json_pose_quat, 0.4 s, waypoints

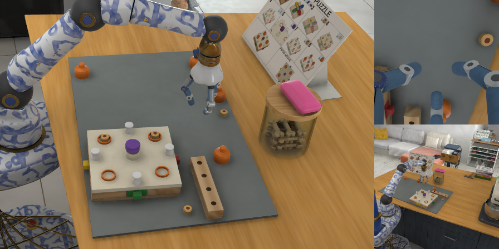R 578 -157 100, -1 1 -100, 87 -50 -1, 46, tips 0 -31 147, 27 16 147, -27 16 146. Base. Camera 13 -1401 1152, 30 71 -64, 94 -32 9
{"arm": {"position": [0.578, -0.157, 0.100], "rotation": [0.006, -0.865, -0.501, 0.002], "gripper": 0.046, "thumb": [0.000, -0.031, 0.147], "index": [0.027, 0.016, 0.147], "middle": [-0.027, 0.016, 0.146]}, "base": [0.000, 0.000, 0.000]}

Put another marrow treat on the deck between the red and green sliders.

{"arm": {"position": [0.659, -0.126, 0.075], "rotation": [0.003, -0.862, -0.507, 0.000], "gripper": 0.047, "middle": [-0.028, 0.016, 0.146]}}
